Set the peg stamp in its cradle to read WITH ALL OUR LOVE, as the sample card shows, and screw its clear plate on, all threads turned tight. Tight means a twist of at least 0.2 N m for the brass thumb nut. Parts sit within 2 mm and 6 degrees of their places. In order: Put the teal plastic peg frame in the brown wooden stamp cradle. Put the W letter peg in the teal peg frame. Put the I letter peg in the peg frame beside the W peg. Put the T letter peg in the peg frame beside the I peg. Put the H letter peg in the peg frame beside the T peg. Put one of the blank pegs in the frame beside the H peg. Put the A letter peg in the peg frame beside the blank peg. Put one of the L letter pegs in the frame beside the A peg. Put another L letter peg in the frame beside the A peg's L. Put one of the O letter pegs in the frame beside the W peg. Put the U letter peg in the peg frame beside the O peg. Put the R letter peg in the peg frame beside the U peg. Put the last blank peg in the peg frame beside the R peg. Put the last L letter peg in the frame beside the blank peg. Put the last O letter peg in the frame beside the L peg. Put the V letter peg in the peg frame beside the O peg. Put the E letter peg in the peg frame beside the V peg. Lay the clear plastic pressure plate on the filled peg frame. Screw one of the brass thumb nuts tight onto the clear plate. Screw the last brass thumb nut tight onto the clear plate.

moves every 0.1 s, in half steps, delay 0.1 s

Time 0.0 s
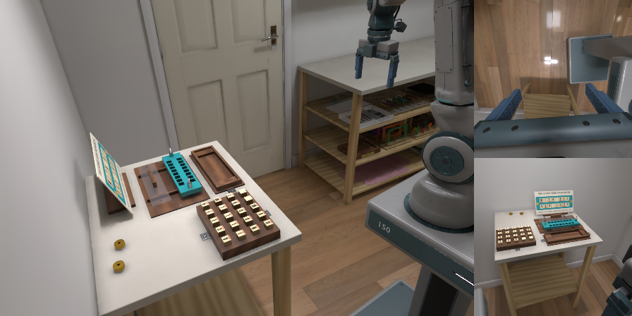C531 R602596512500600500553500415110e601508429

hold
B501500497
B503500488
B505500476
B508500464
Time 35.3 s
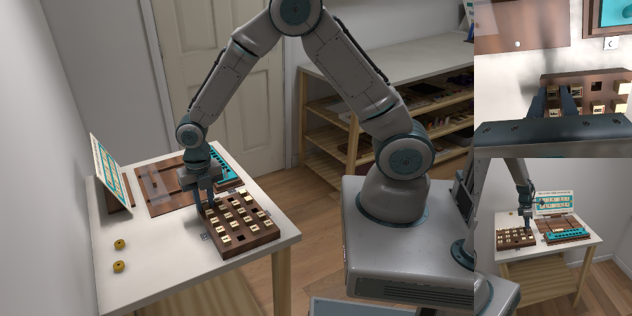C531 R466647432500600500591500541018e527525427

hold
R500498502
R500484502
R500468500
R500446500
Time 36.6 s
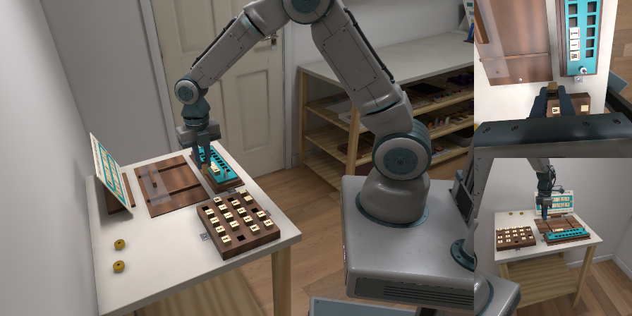C531 R466629460500600500591500541018e535521434

R496502606500500502500
R496510604
R498518592
R499528558
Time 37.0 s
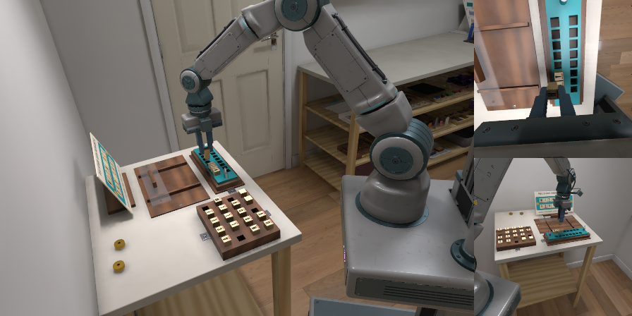C531 R465630482499600500591501541018e533526445

R500534524
R500524506
hold
R500500500
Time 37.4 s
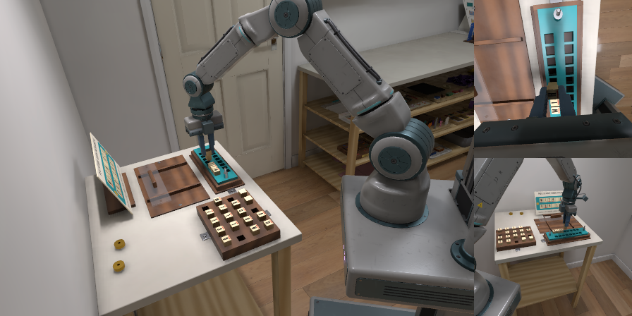C531 R465636488499600500591501541018e530530450

hold
R500502498
R500516498
R500530498
R500532500
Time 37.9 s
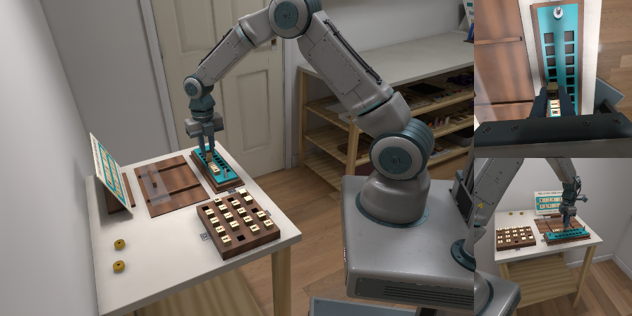C531 R465638487499600500591501541018e530531451

R502528500
R502528500
R500528498500500500510
R498516500500500500508
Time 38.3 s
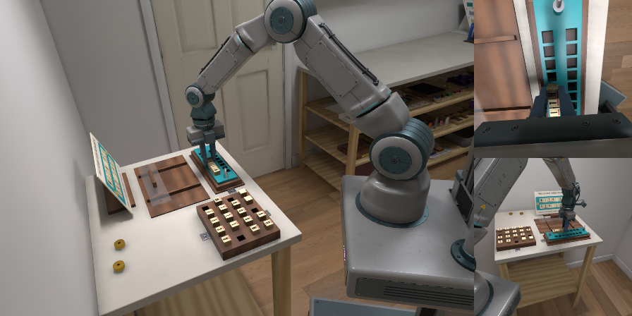C531 R466645487499600500591501541018e528534452

R500504500
hold
R500496500
R500476500
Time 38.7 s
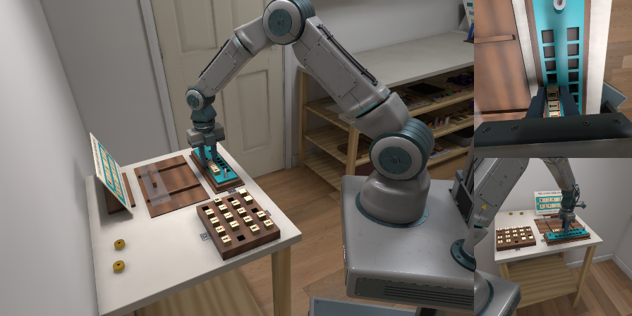C531 R465646487499600500591501541026e527534453

R502454496e514478482
R515450476
R531460451
R543476433
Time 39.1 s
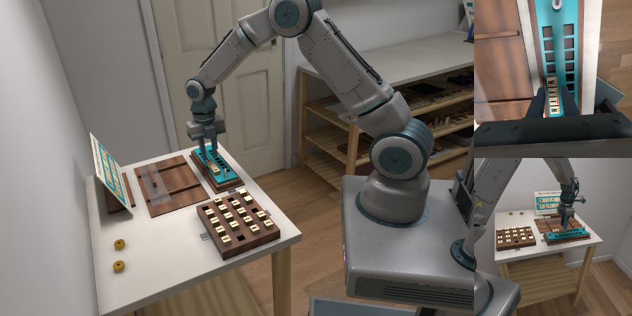C531 R468638484499600500591501541026e530530449

R550492421
R552500415
R552500415
R554498417
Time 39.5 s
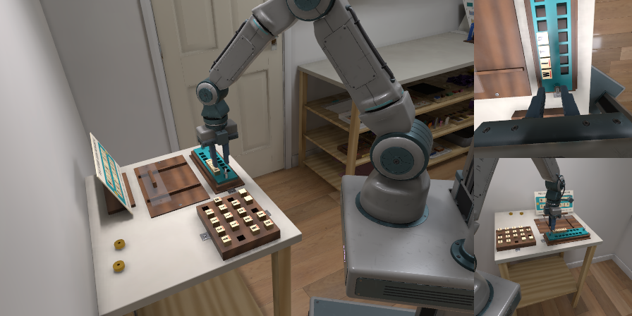C531 R478636467499600500591501541026e538521440

R554500417500500498500
R550506421
R545514429
R531524451
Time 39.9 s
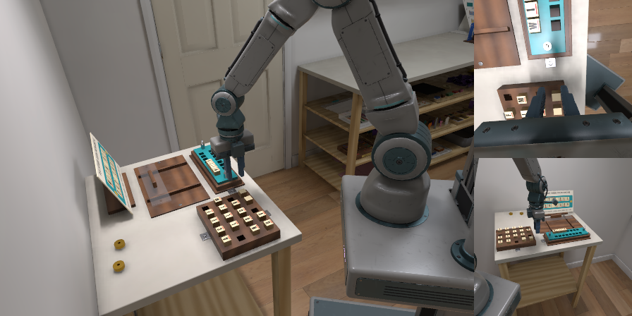C531 R488636451499600501591500541026e546514431

R515528476
R504520494
R500506500
hold
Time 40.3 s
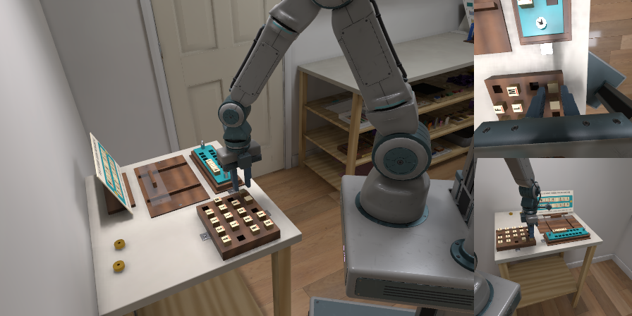C531 R492641444500600500591500541026e546514429

hold
R500514500
R500528500
R500530500
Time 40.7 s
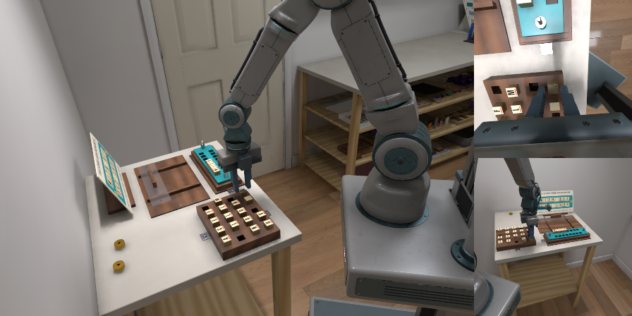C531 R492643444500600500591500541026e545515429

R500522500
R502510500
hold
R500500500
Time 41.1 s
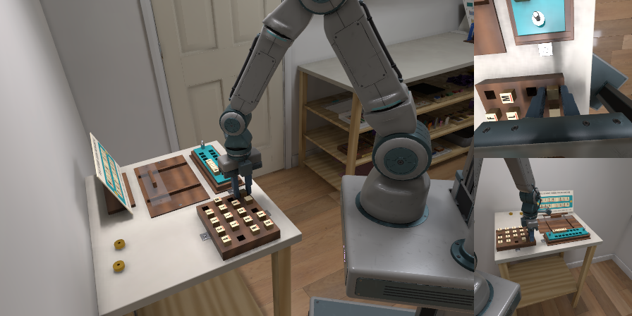C531 R492647444500600500591500541026e541517431

R500500500500500500474
hold
hold
hold
R500492500
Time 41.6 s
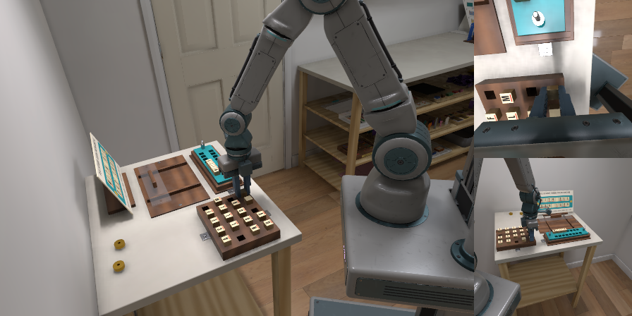C531 R492647444500600500591500541018e541517431

R500476500
R500456500
R500436500
R490432516
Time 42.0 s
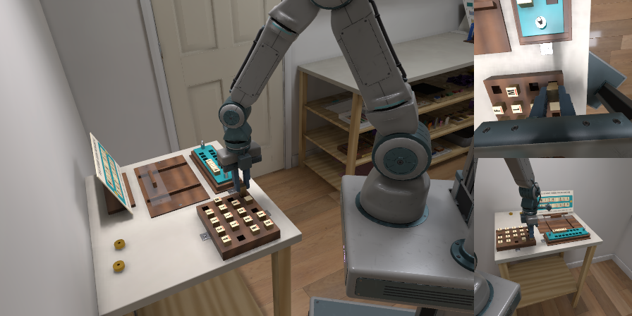C531 R492640444500600500591500541018e545514430

R473440547
R455462571
R446484587
R442498591e453530539
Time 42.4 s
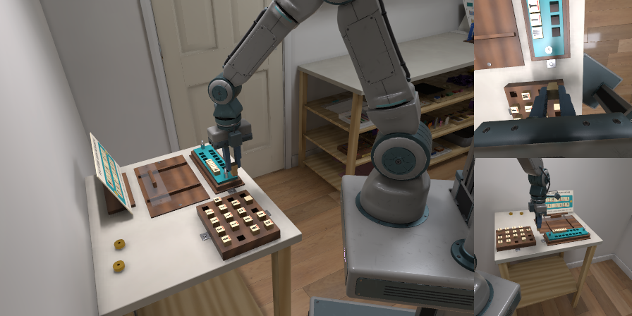C531 R485629455500600500591500541018e549513430

R442502593e451534541
R442500593500500502500e455538545
R444500593
R446506591
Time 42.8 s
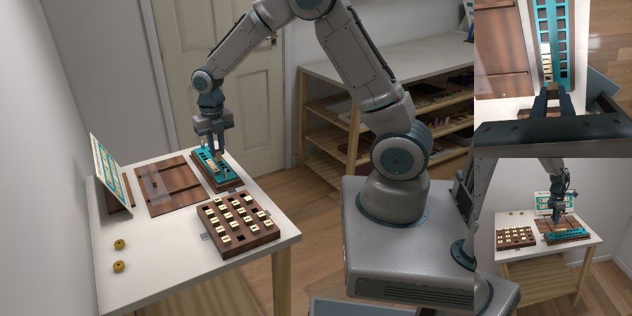C531 R473629476500600500591500541018e539520440

R446512587
R459524567
R479534534
R492530510
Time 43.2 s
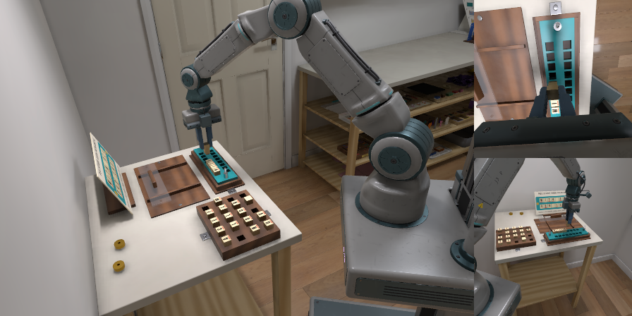C531 R464633492500600499591500541018e530531451

R498516502
R500504500
hold
hold
hold
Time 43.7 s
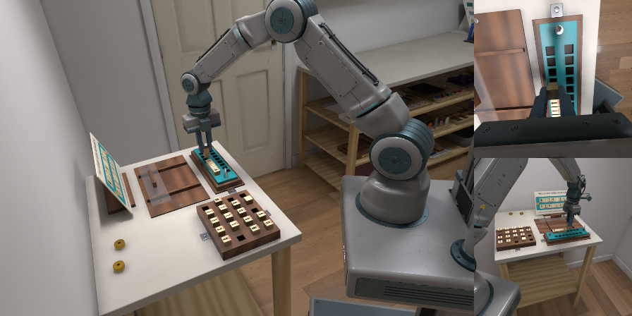C531 R463636493499600500591501541018e528533452

R500516500
R502532498
R500536498
R500530500
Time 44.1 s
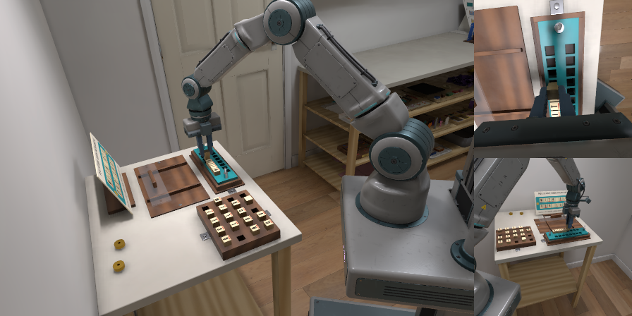C531 R463640492500600500591500541018e527535453

R500526500
R500526500500500500510
R500516500500500500508
R500506500
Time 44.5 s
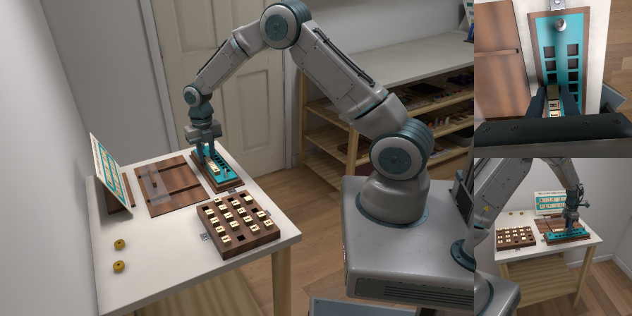C531 R463645492499600500591500541027e525537454

hold
R500494500
R500472500
R502448492
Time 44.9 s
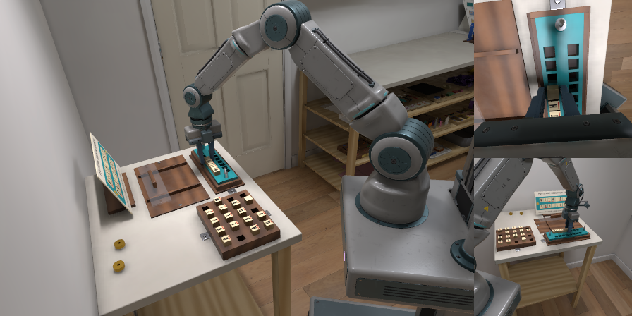C531 R463645492500600500591500541026e525537454

R509448462
R515464428
R520482404
R522494394
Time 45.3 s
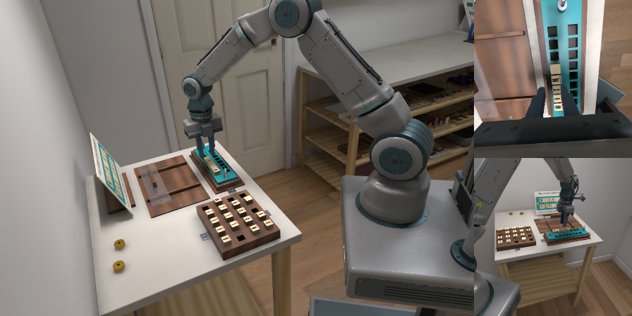C531 R465636484499600500591501541026e530530449

R524500391e517466442
R524500391
R524500389
R524500391
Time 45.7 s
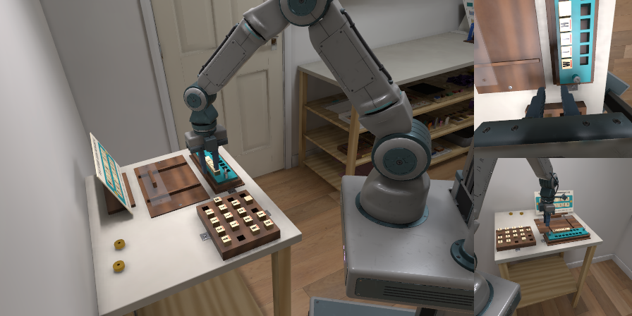C531 R470636458499600500591501541026e534522436

R524500391
R524498391500500498500
R524498391
R522500392500500500503
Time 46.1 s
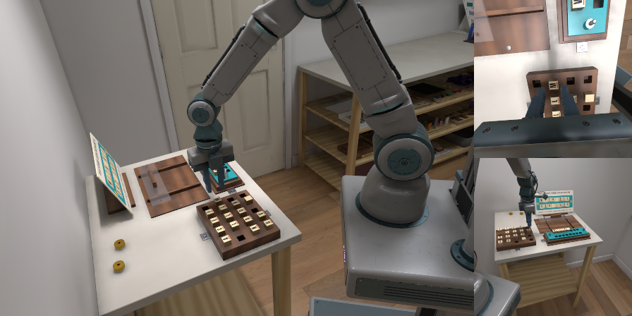C531 R475636434499600500591500541026e538517426

R522500392500500500500
R524500391
R524504393
R520510402
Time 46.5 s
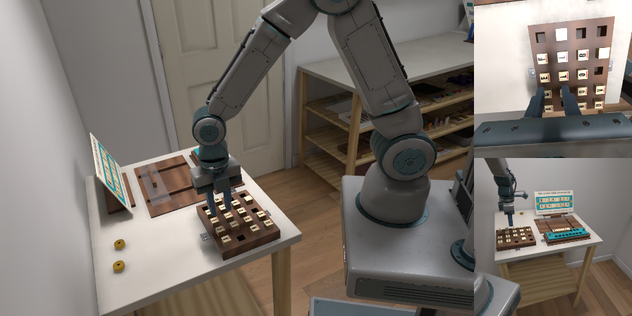C531 R479636413499600501591500541029e541515417

R515522432
R507530466
R504522488
R502508498
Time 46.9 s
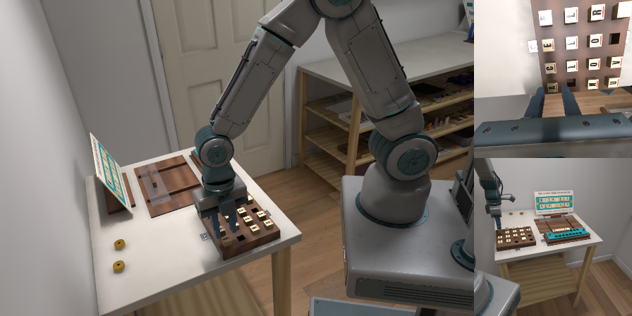C531 R482641398499600500591500541029e539516411

hold
hold
R498516500
R498530500
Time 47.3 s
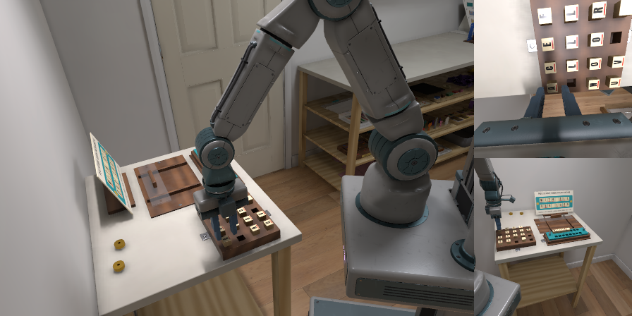C531 R482641397499600500591501541029e539516411

R498530500
R500520500
R502510500
hold
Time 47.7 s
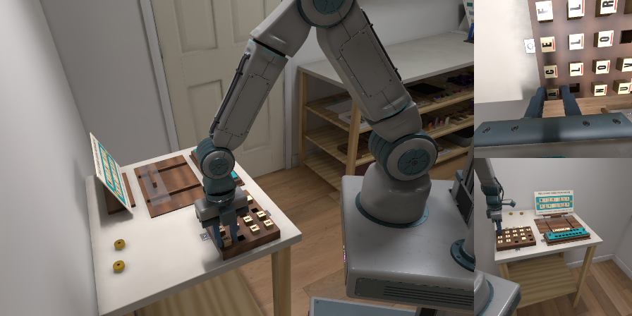C531 R482647397500600500591500541029e535519410

hold
R498500500500500500471
hold
R500500500
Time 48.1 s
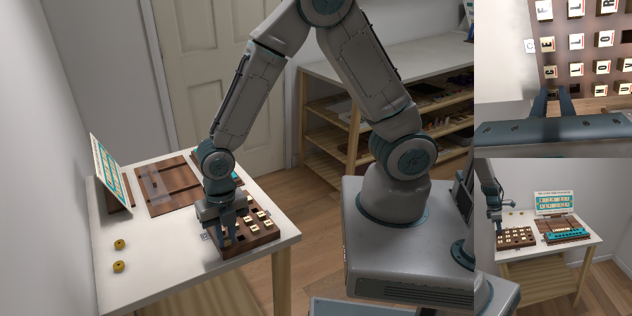C531 R482647397499600500591500541018e534519410

hold
R500496500
R500484500e512492494
R500468500
R502446500
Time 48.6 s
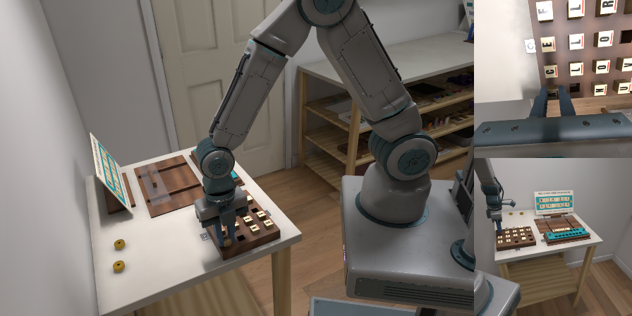C531 R482646397500600500591500541018e535518410

R500432508
R493434534
R483448564
R478472590
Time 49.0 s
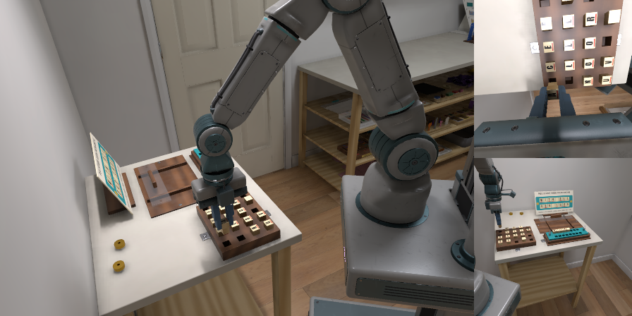C531 R482634399499600500591501541018e544514412

R478492600
R476500605
R476500605
R476500605
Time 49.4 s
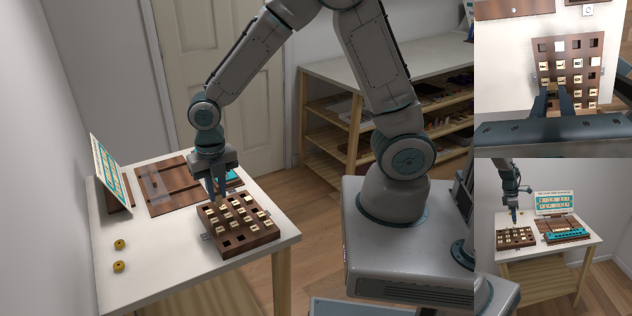C531 R477629421500600500591500541018e544514419

R476500605
R478500604
R476500607500500502500
R476500607
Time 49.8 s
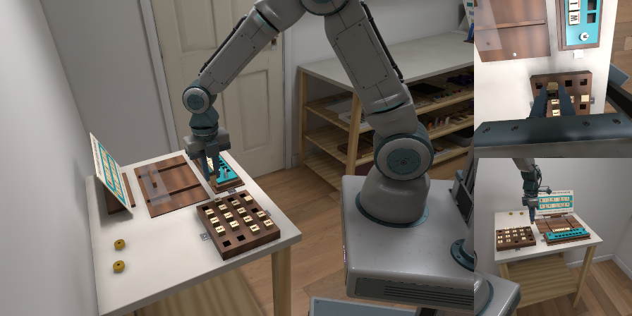C531 R472629444500600500591500541018e540517428

R476502605e475524541
R476500603e473528541
R476500603e475530545
R478500604e475534549
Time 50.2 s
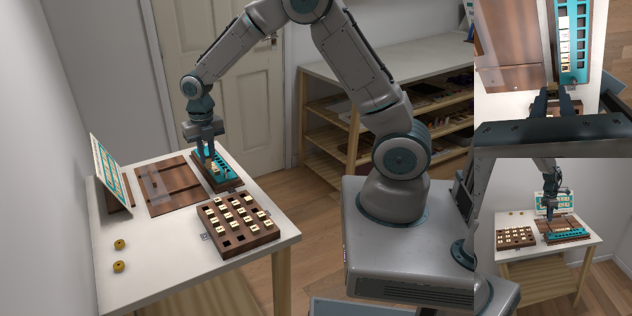C531 R467629467499600500591500541018e535522437

R478502604
R478508600
R480518590
R487530558
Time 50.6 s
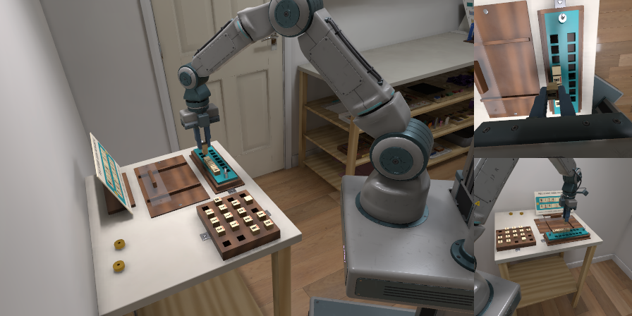C531 R463630489500600500591500541018e529530449

R494534524
R498522504
hold
hold
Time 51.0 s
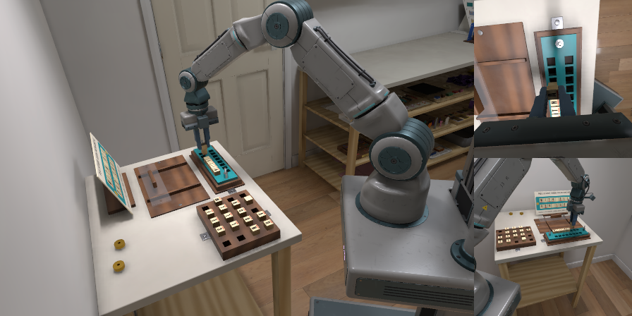C531 R461636497499600500591500541018e526536454

hold
R502516498
R502532498
R500536500
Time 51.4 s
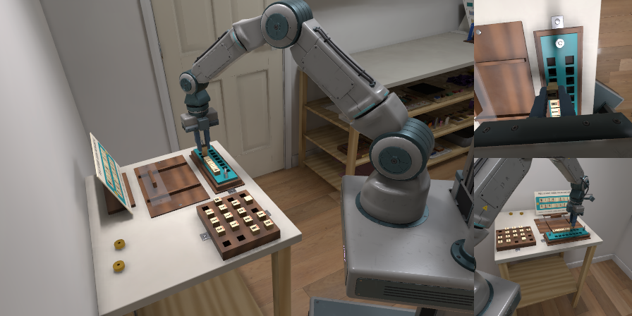C531 R461638497499600500591500541018e526536454

R500530500
R500526500
R500526500500500500510
R500518500500500500508
